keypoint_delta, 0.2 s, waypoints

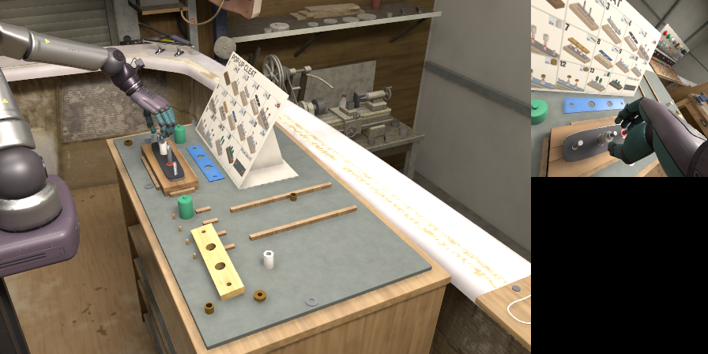R -309 661 1355, 2 100 1, 96 -2 -26, 34, tips 15 22 125, 21 71 126, 4 71 125, -12 71 122, -28 74 109. Base. Camera 792, 0 52 85, 100 0 0

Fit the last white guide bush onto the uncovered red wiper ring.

R503482501499499496490501498t500500500i500501500m500501500r500500500l500500500 B500500500
